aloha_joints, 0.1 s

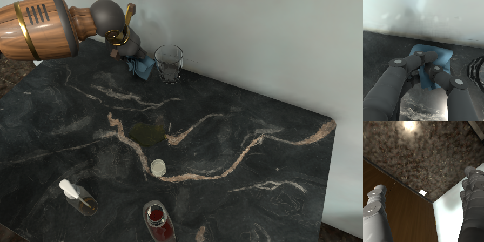R joints 56 0 16 0 -72 -90, 699 -237 -22, 0 0 -100, 0 100 0, 126, tips 0 -75 145, 23 74 147, 0 74 147, -23 74 147. L joints -2 54 83 25 -70 139, 477 699 60, 20 48 -85, 77 -62 -16, 1, tips 0 8 145, 23 12 140, 0 -11 149, -23 -3 143. Torso joints 732. Camera 418 77 582, 18 53 -83, 94 -34 -1
[-0.027, 0.942, 1.444, 0.442, -1.227, 2.434, 0.01, 0.000, 0.008, 0.145, 0.023, 0.012, 0.140, 0.000, -0.011, 0.149, -0.023, -0.003, 0.143, 0.972, 0.000, 0.281, 0.000, -1.254, -1.570, 1.00, 0.000, -0.075, 0.145, 0.023, 0.074, 0.147, 0.000, 0.074, 0.147, -0.023, 0.074, 0.147, 0.732]

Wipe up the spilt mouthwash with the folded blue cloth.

[-0.087, 1.038, 1.569, 0.566, -1.299, 2.469, 0.00, 0.000, -0.017, 0.129, 0.023, 0.012, 0.139, 0.000, 0.013, 0.138, -0.023, 0.002, 0.140, 0.975, 0.000, 0.276, 0.000, -1.251, -1.571, 1.00, 0.000, -0.075, 0.145, 0.023, 0.074, 0.147, 0.000, 0.074, 0.147, -0.023, 0.074, 0.147, 0.732]
